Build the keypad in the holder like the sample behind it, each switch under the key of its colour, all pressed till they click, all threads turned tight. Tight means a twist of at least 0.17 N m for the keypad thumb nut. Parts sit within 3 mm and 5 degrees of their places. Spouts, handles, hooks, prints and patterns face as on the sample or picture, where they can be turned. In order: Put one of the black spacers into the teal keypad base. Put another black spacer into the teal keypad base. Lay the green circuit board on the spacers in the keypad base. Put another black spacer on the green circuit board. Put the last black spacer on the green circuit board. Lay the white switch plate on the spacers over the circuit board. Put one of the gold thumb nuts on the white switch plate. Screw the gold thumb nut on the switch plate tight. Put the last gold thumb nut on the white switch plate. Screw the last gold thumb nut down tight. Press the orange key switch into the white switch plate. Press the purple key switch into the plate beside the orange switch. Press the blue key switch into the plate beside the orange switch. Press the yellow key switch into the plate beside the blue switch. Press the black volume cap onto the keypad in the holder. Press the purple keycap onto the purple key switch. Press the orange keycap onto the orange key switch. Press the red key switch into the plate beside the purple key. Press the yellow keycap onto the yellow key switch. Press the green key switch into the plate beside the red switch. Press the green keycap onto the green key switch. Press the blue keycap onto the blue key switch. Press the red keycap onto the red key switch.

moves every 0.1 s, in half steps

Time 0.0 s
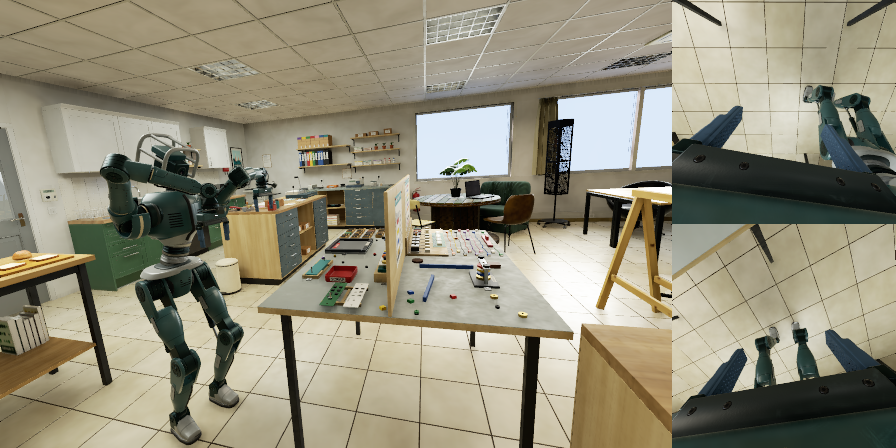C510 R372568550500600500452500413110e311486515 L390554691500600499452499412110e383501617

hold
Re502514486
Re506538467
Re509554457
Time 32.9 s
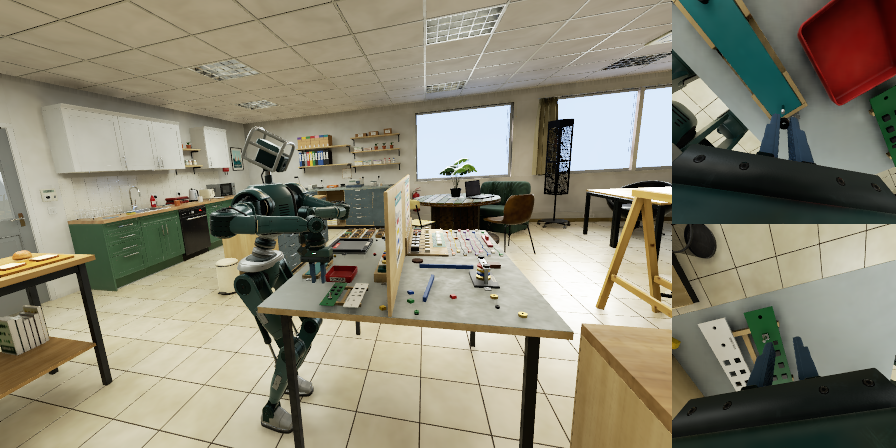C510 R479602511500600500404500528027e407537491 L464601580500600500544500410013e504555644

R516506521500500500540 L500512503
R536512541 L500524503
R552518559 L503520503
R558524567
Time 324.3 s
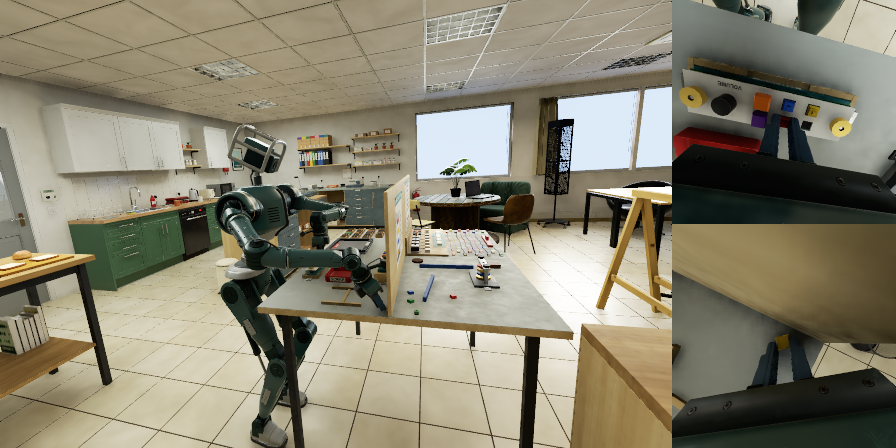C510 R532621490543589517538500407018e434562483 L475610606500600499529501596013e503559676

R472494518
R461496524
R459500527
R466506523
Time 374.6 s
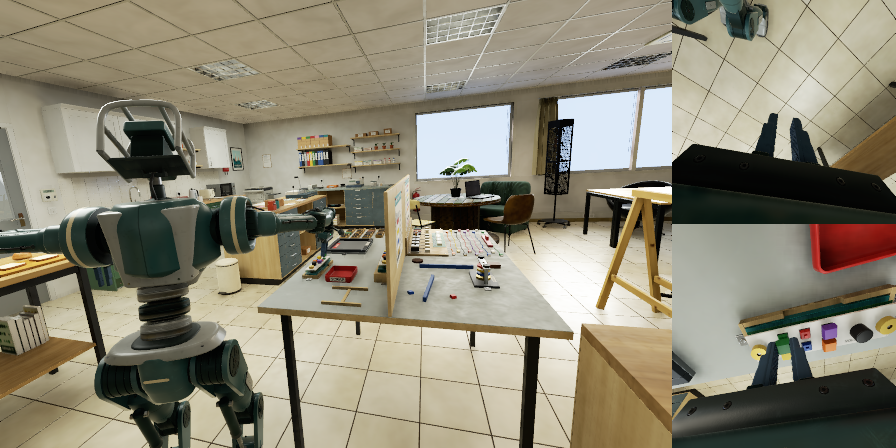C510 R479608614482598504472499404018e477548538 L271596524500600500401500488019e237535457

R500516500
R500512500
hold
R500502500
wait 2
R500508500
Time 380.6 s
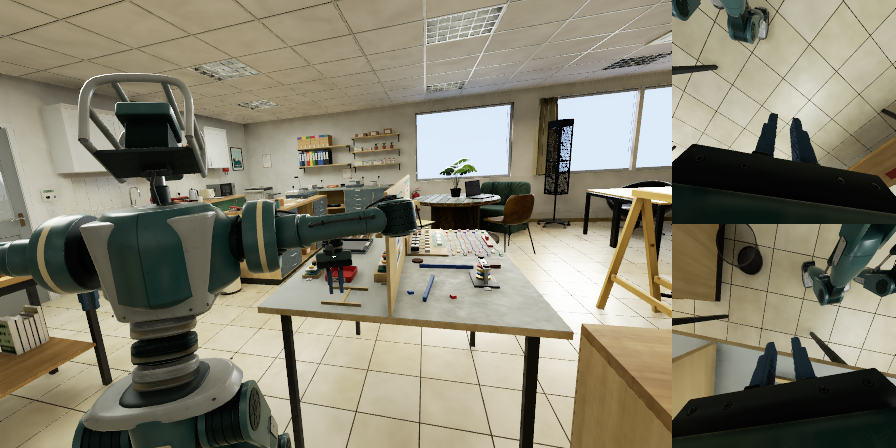C510 R498597471503598480401500486022e538529420 L302596468500600500401500484019e271535399

B436469506
B438470506
B441472505
B446474505
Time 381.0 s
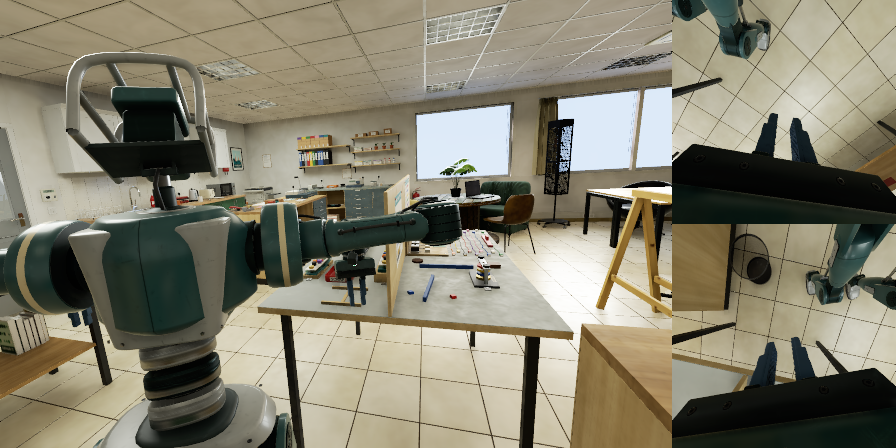C510 R512597451503598481401500484022e554529399 L316596445500600500402500482019e288535373

B452476504
B458480504
B464483503
B471487503
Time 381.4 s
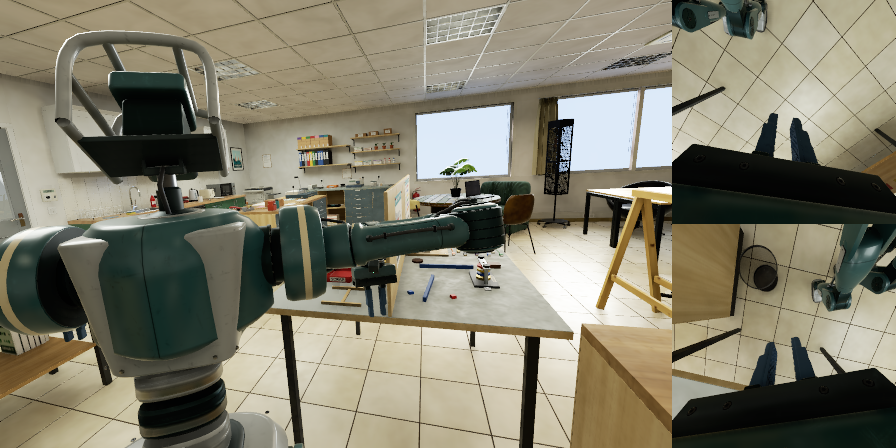C510 R525597433503598481401500483022e565529383 L329596424500600500402500481019e299535355

B480490502
B488494501
B497497498
B505494487
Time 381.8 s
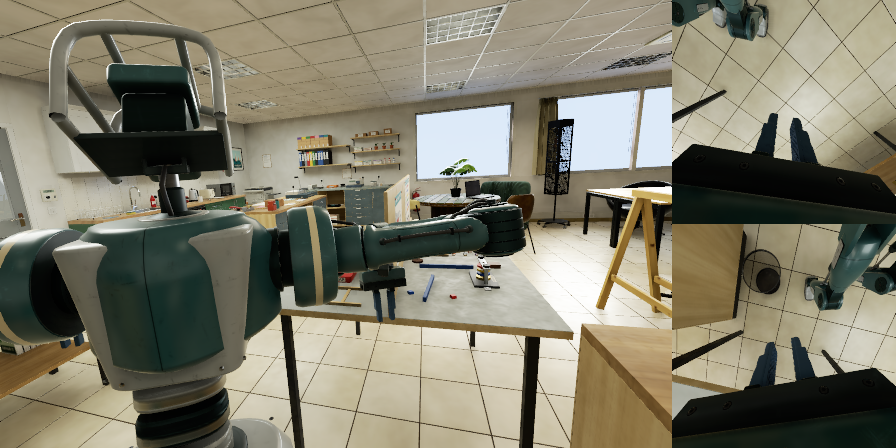C510 R529597428503598481402500483022e569529378 L333596419500600500402500481019e303535349

B514487470
B520478452
B525472440
B526470436
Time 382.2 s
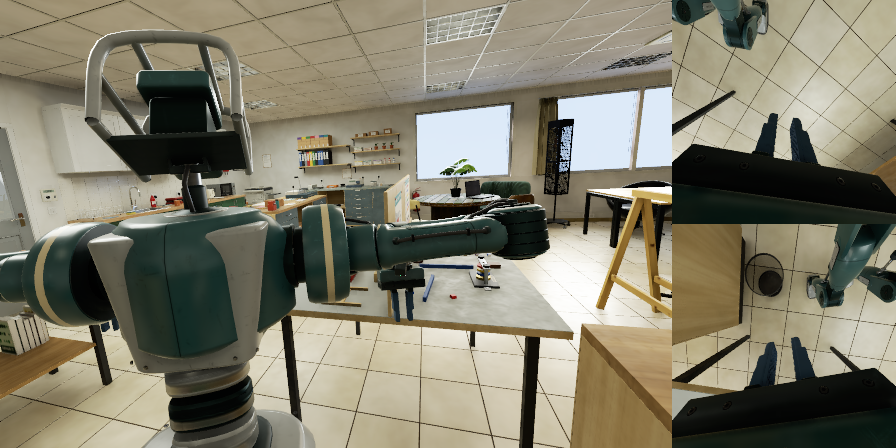C510 R542596425501598480400500495022e577529371 L347596440500600500400500493019e309535374

B525473440
B520478451
B513486467
B505494486
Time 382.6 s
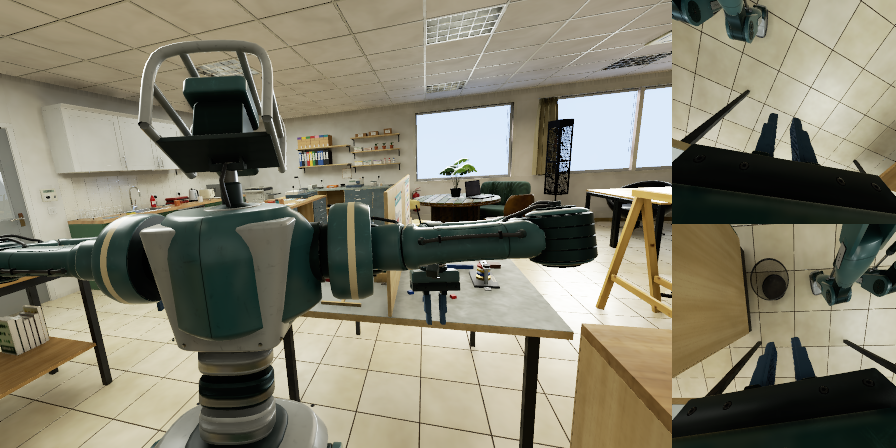C510 R559597420498598480400500509022e585529361 L368596463500600500400500508019e321535403

hold
hold
hold
hold
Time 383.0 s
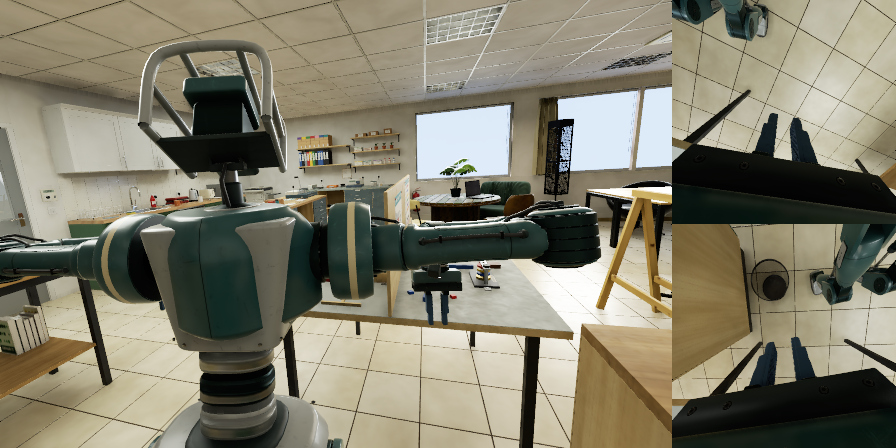C510 R559596419498598480400500510022e585529360 L368596463500600500400500508019e321535404

hold
hold
R504502528500510500510
R510506558501522499500
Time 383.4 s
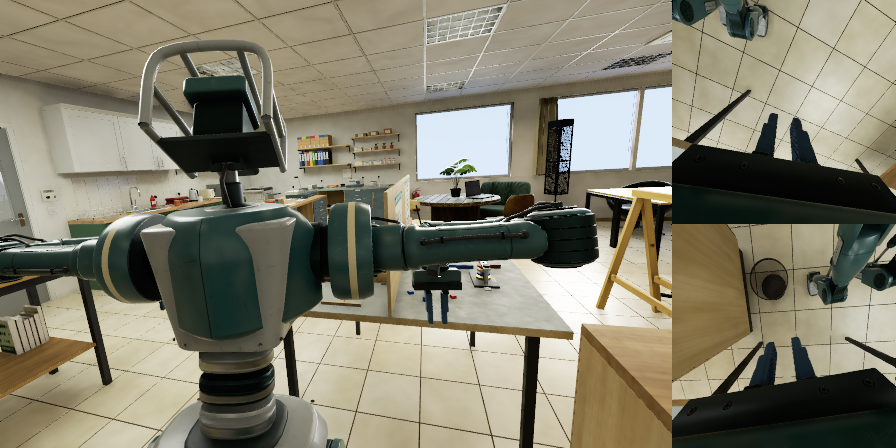C510 R559597422497598481401500514027e586529362 L368596463500600500400500508019e321535404

R512508584503532500500
R513510596503538500500
R514510600503540500500
R514510603504540498500
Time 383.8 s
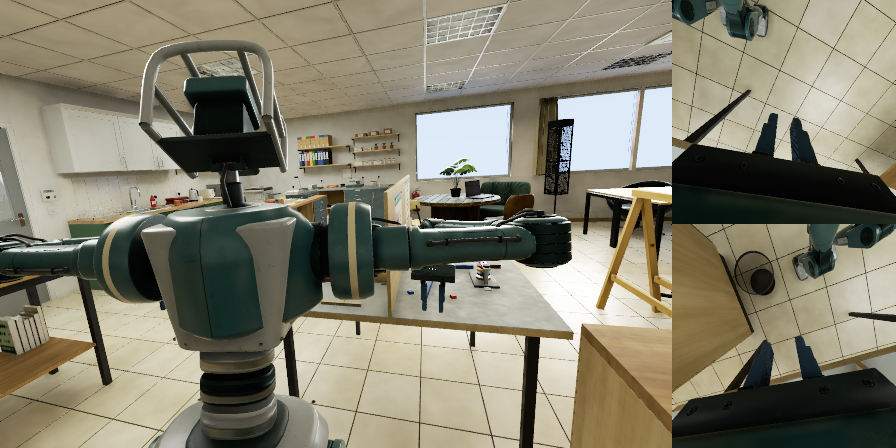C510 R562599442493598483409500541032e590535379 L368596463500600500400500508019e321535404

R516510601503540497500
R514510600503538497500
R514510603503540497500
R516510601504540498500
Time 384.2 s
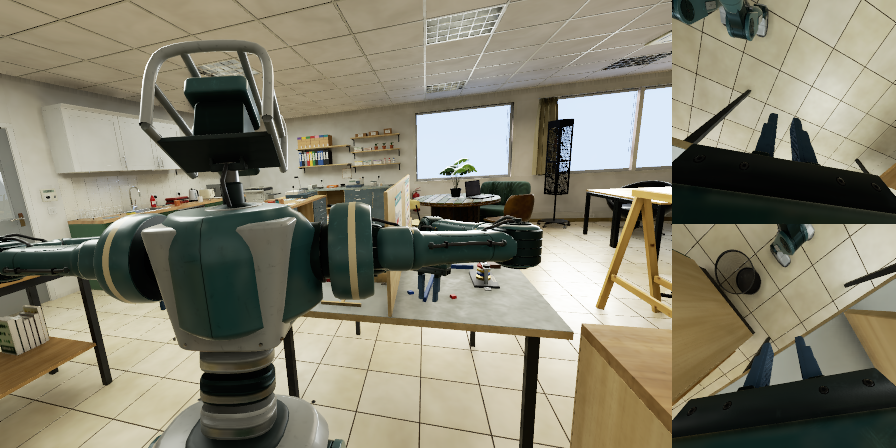C510 R566601463490599487424501565032e589541396 L368596463500600500400500508019e321535404

R514510603504540498500e484516580
R516510604503540497500
R516508604503540497500
R516510601503538497500
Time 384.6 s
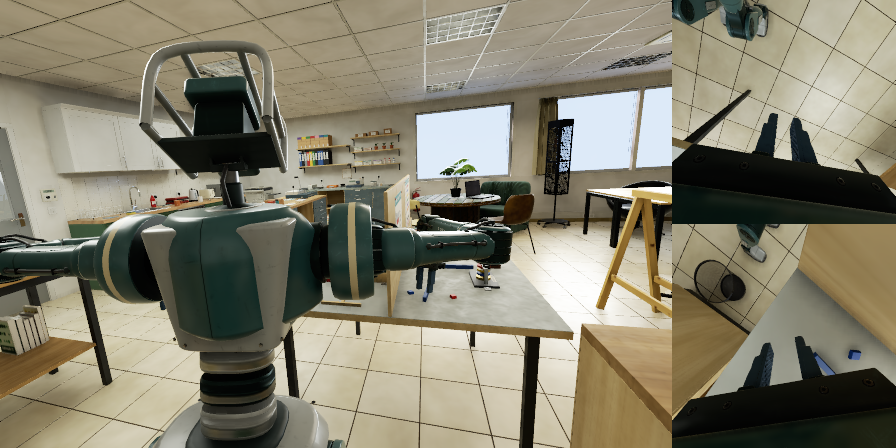C510 R569604485488599492446501584032e585545413 L368596463500600500400500508019e321535404

R516510601503540497500
R516510601503540497500
R516512604503540497500
R517514600503538494500
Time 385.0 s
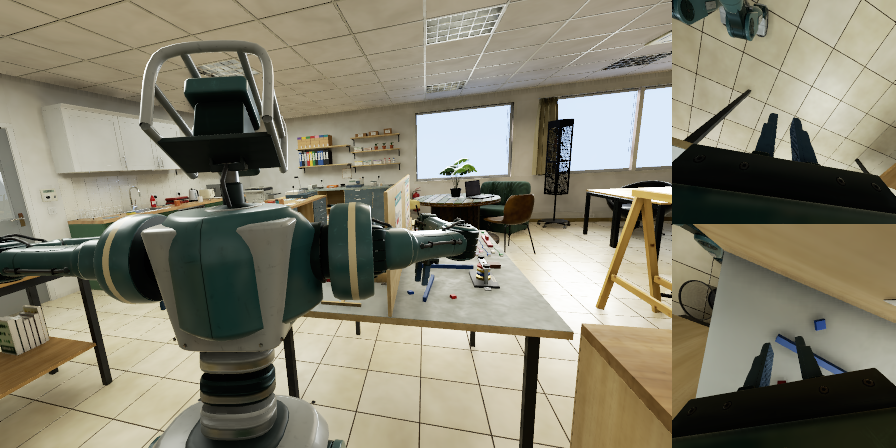C510 R572606506488599496472501596032e575548431 L368596463500600500400500508019e321535404

R513524580501534496500
R510530560501528496500
R507522531503516497500
R505508513
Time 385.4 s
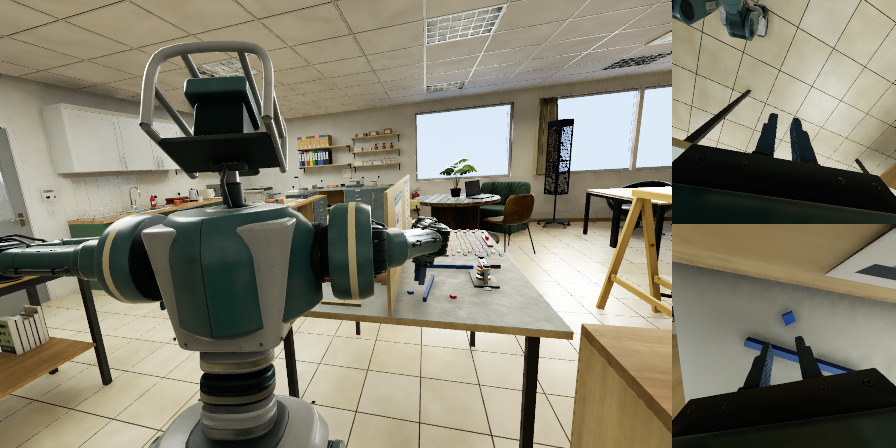C510 R574611516490599498488501599032e563549444 L368596463500600500400500508019e321535404

hold
hold
hold
R486512503
R472524510
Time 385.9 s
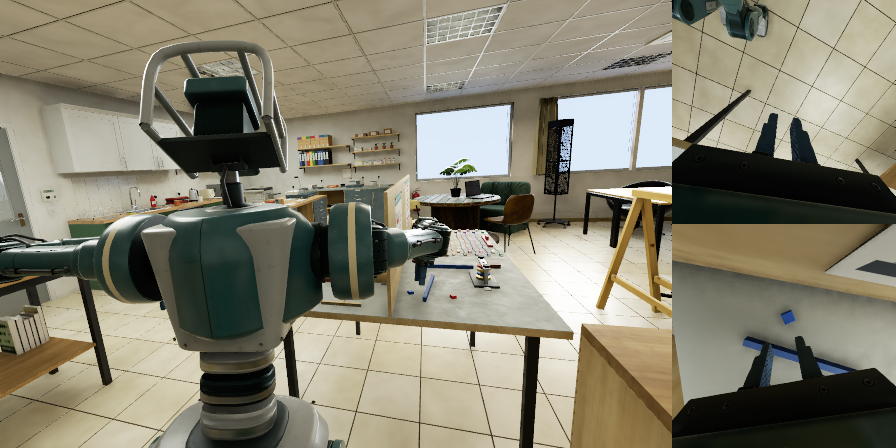C510 R574611516490599499488500599032e563549444 L368596463500600500400500508019e321535404

R467534513499498499500
R469536513
R478536507500498500500
R489534503
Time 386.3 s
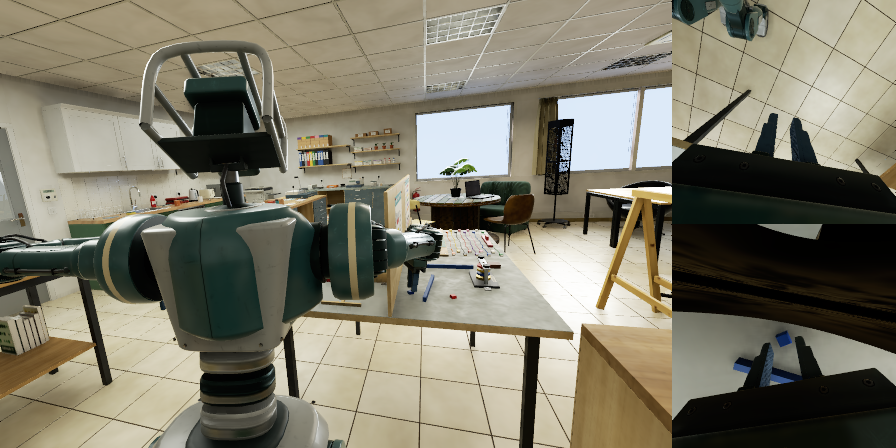C510 R567619519490600498487501599032e558553447 L368596463500600500400500508019e321535404

R497522500
hold
hold
R500500500
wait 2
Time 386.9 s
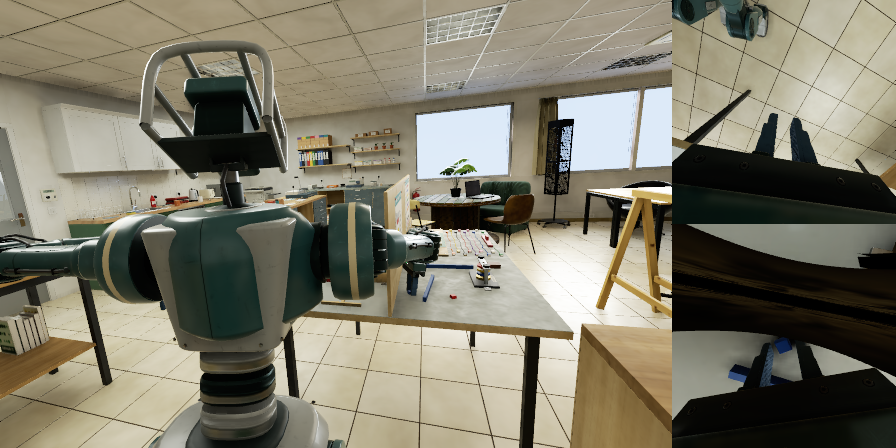C510 R566622519490600498487501599032e557554447 L368596463500600500400500508019e321535404

R500500500500500500468
hold
hold
hold
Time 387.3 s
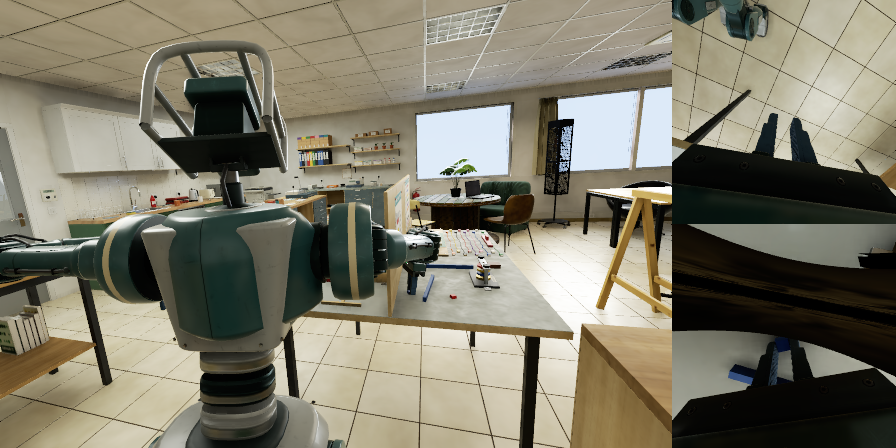C510 R566622519490600498487501599018e557554447 L368596463500600500400500508019e321535404

hold
hold
R499486499500504500500
R500460497500508500500
R504434484500516500500
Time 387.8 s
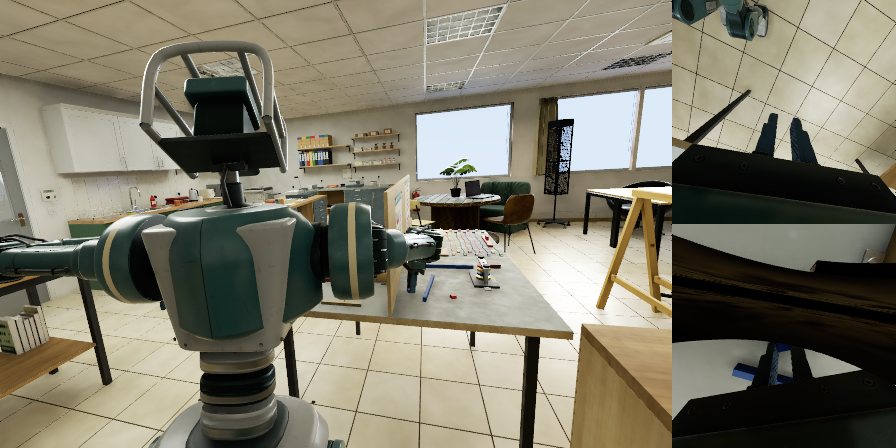C510 R566618519490600498490501599018e559552446 L368596463500600500400500508019e321535404

R508420464500528500500
R514428437499536501500
R518446416499538501500
R520462401499538501500
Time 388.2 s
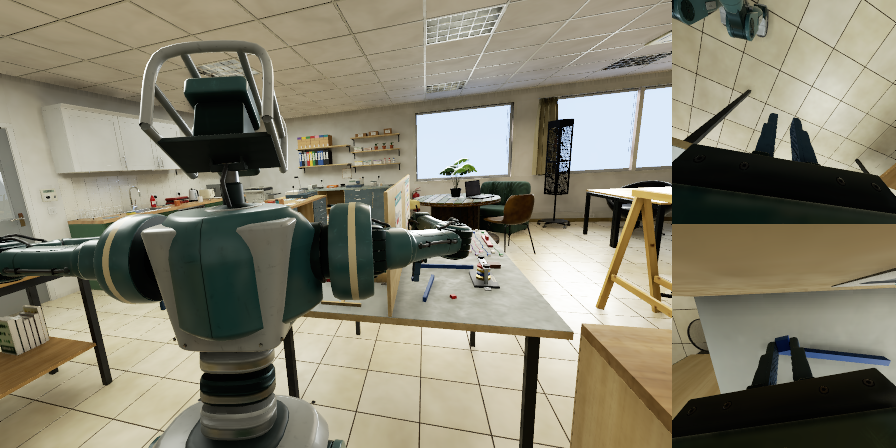C510 R568605510491600501509500600018e574547432 L368596463500600500400500508019e321535404

R521470397499538501500
R521474394499540501500
R521476394499540501500
R519476406499536501500
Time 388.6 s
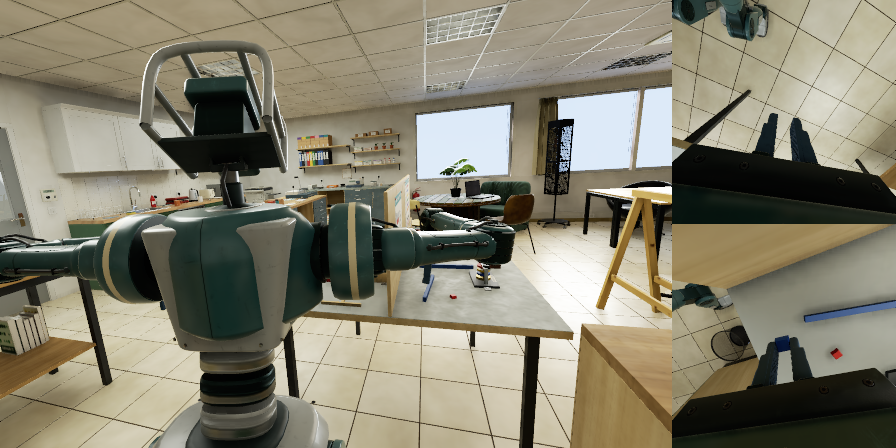C510 R573598486491600504540500592018e586544409 L368596463500600500400500508019e321535404

R516482423499528501500
R510488447499520501500
R505494474
hold
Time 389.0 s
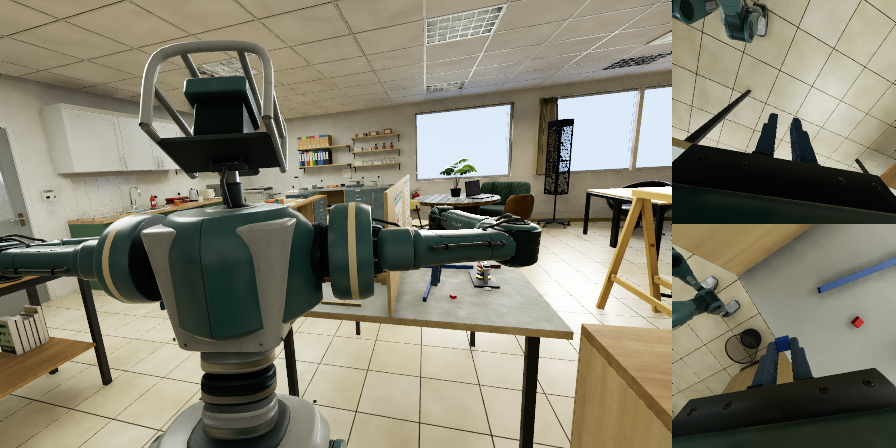C510 R575595474492599505553500585018e589541397 L368596463500600500400500508019e321535404

hold
B499501500
B494503502
B483508506
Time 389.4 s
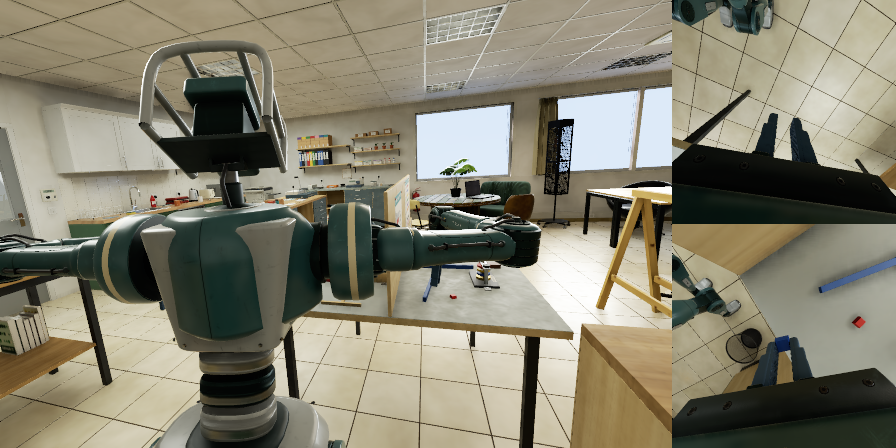C510 R574595474491599505553501585018e589541397 L367596462500600500400500508019e320535403

B471514510
B460520514
B451523517
B444526519
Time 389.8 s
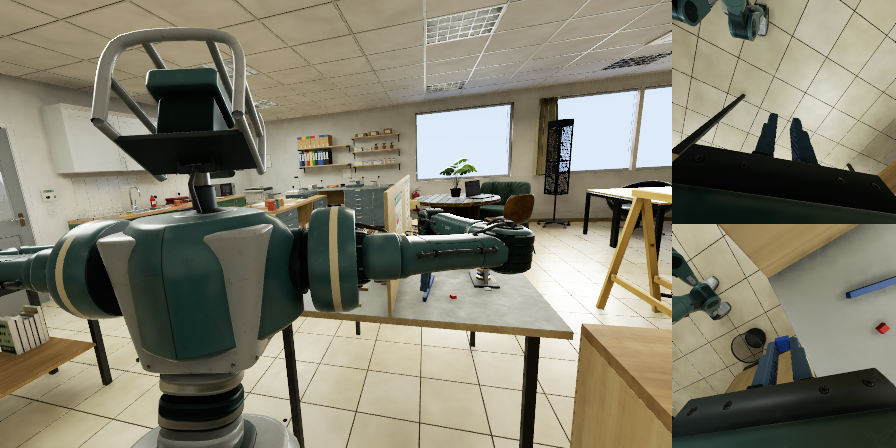C510 R564595466491599505550501587018e579541387 L357596448500600500400500505019e311535383

B442528520
B442528520
R500500503 B443527519
B449524517
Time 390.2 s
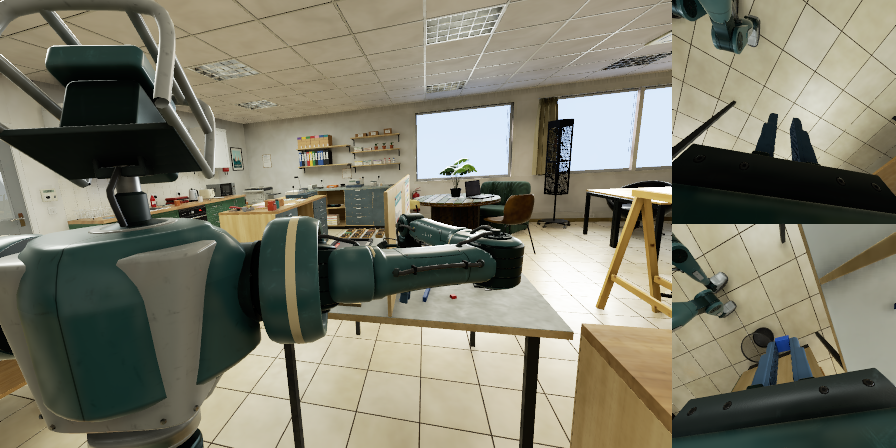C510 R543594446491600504544500590018e565541371 L338596415500600500400500498019e297535352

B456521515
B466516512
B477511508
B489505504
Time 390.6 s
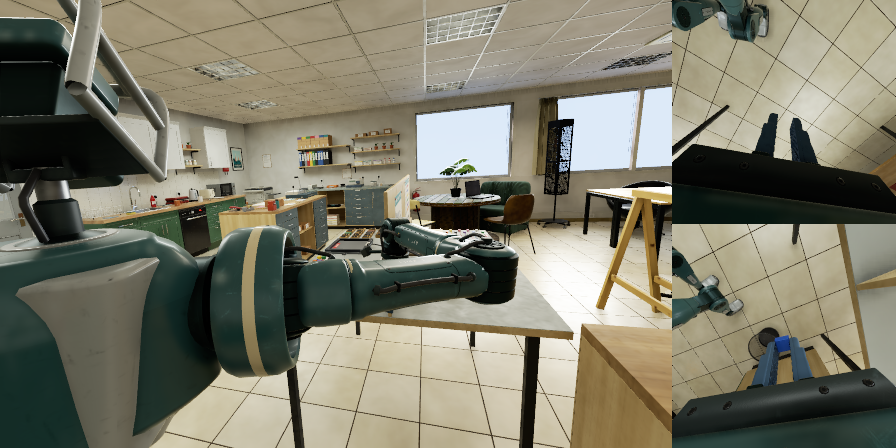C510 R533594435491600504541500591018e557541360 L329596397500600500400501495019e290535331

B503502507
B518501519
B532503535
B544504550
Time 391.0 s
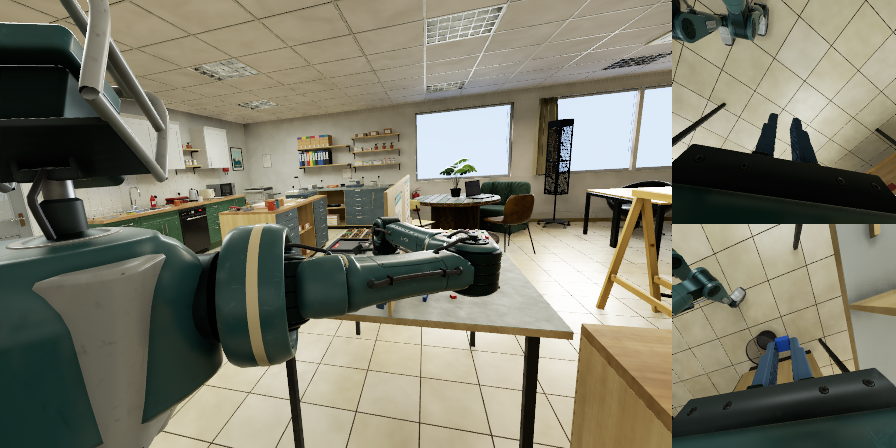C510 R526594446490599504536500593018e553541373 L324596396500600500401500489019e289535330

B553506561
B560508569
B564509573
B563508573
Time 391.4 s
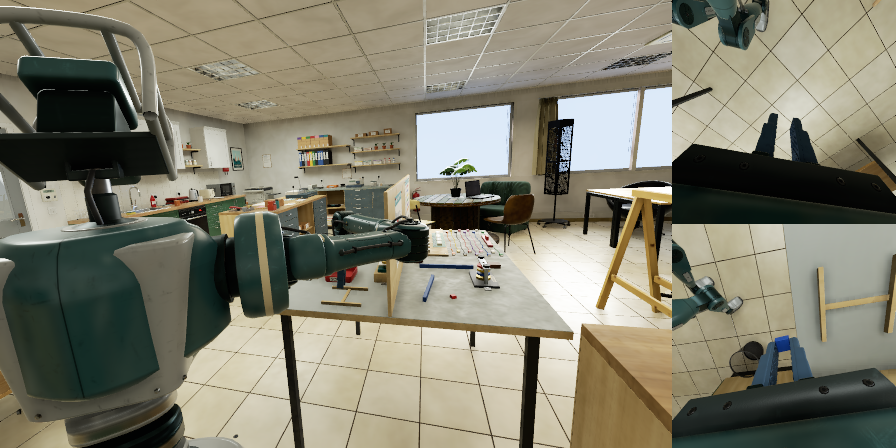C510 R496595487490599501518501598018e537541421 L307596400500600500404500471019e285535328

B559507568
B552507560
B541505548
B528503534
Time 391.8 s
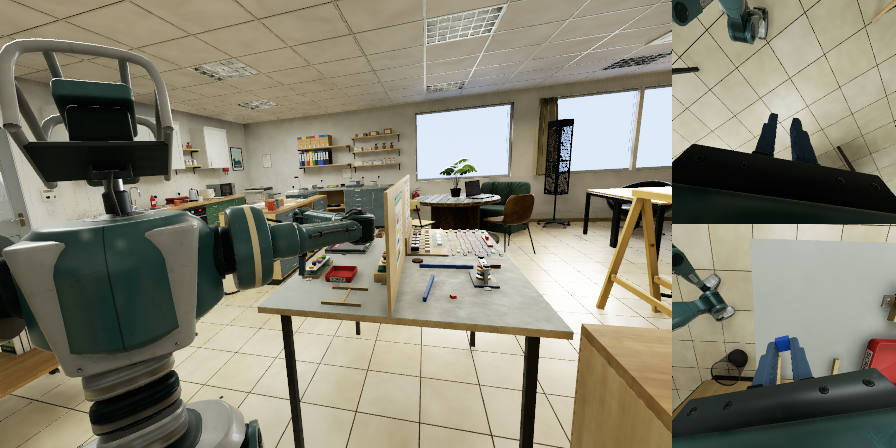C510 R461595519490600499500501600018e514541461 L291596400500600500411500454019e283535325

B515501518
B508499505
B512494499
B524487499
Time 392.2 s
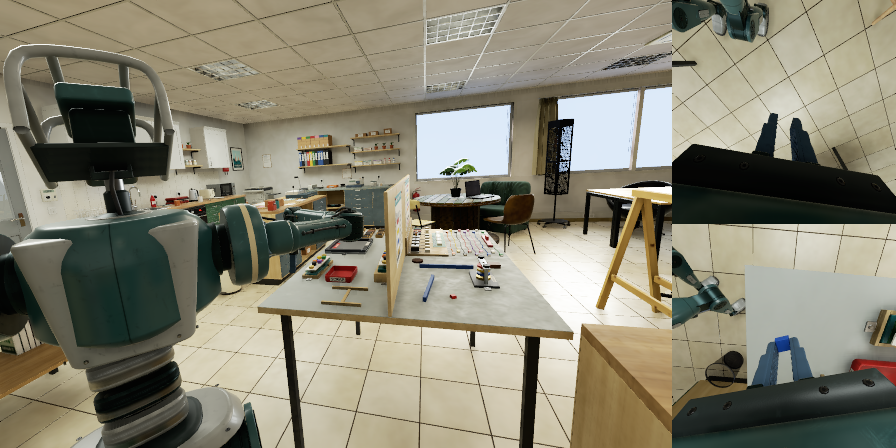C510 R454594525490600499497500600018e509541469 L288596400500600500413500451019e282535326

B538480500
B548475501
B554472501
B557471501
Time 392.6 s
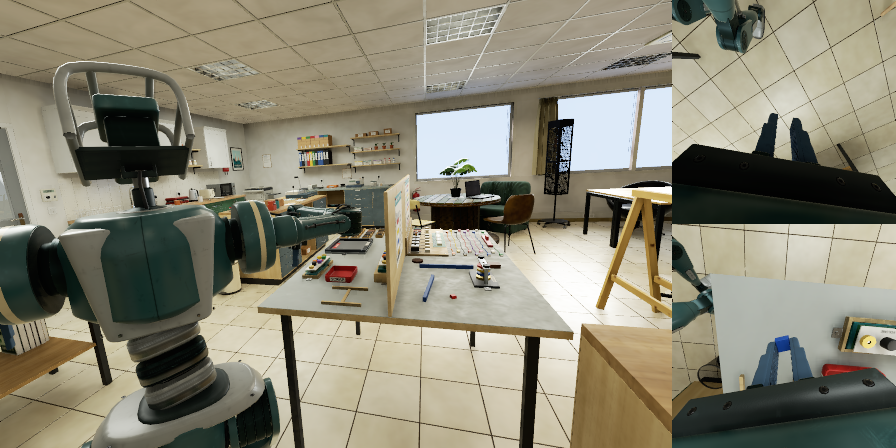C510 R454594543490600499497500600018e509541490 L288596418500600500413500451019e282535347

B555472500
B551474500
B544478500
B534483500
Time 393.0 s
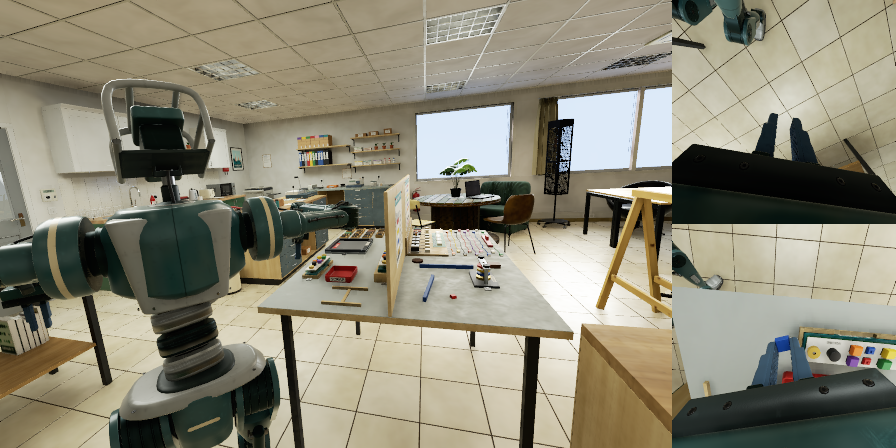C510 R454595571490599499497501600018e508541515 L288596446500600500413500451019e281535371

B521489500
B509495500
hold
hold
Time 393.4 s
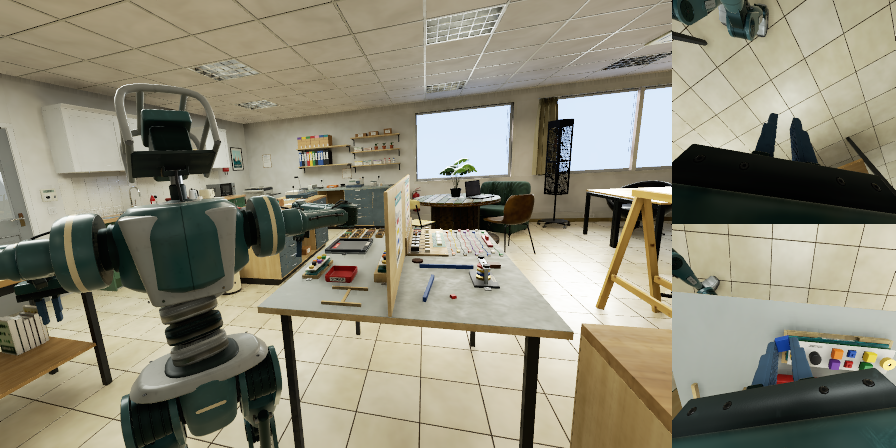C510 R454595577490599499497501600018e508541521 L288596453500600500413500451019e281535377

hold
hold
hold
hold
